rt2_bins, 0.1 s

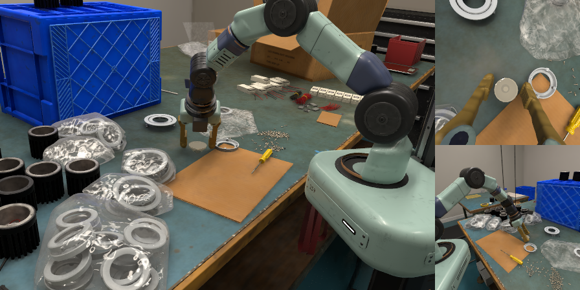R 269 -350 790, -11 -45 -88, -97 22 0, 52. Camera 487 462 1169, -28 -86 -42, -96 28 7

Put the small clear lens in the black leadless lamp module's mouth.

0 128 128 128 128 128 128 159
